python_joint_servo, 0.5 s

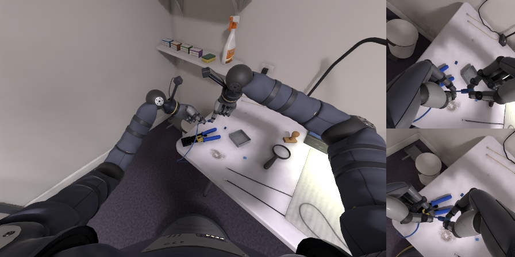R joints 77 32 -70 105 66 -95 95, 523 -69 927, -25 34 -91, 86 -34 -37, 0, tips 16 38 124, 16 55 125, 7 45 63, -11 43 56, -22 42 51. L joints 39 15 -29 98 62 -82 70, 529 -26 905, -37 -82 -44, -85 11 51, 0, tips 13 -42 123, 17 -53 125, 6 -45 63, -10 -42 56, -22 -42 51. Torso joints 616. Base. Head 2 50. Camera 128 3 1324, 65 3 -76, 4 -100 0
right.servo_j([1.350, 0.565, -1.222, 1.836, 1.161, -1.658, 1.660])
right.gripper.move(0.000)
right.move_thumb(0.016, 0.038, 0.124)
right.move_index(0.016, 0.055, 0.125)
right.move_middle(0.007, 0.045, 0.063)
right.move_ring(-0.011, 0.043, 0.056)
right.move_little(-0.022, 0.042, 0.051)
left.servo_j([0.675, 0.268, -0.499, 1.710, 1.089, -1.429, 1.227])
left.gripper.move(0.000)
left.move_thumb(0.013, -0.042, 0.123)
left.move_index(0.017, -0.053, 0.125)
left.move_middle(0.006, -0.045, 0.063)
left.move_ring(-0.010, -0.042, 0.056)
left.move_little(-0.022, -0.042, 0.051)
torso.move(0.616)
base.move(0.000, 0.000, 0.000)
head.move(0.041, 0.865)

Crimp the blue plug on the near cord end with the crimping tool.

right.servo_j([1.350, 0.566, -1.221, 1.836, 1.161, -1.657, 1.659])
right.move_thumb(0.016, 0.036, 0.125)
right.move_index(0.016, 0.058, 0.126)
left.servo_j([0.675, 0.268, -0.500, 1.711, 1.088, -1.430, 1.227])
left.move_thumb(0.018, -0.059, 0.116)
left.move_index(0.020, -0.034, 0.117)
left.move_ring(-0.011, -0.042, 0.057)
left.move_little(-0.021, -0.041, 0.052)
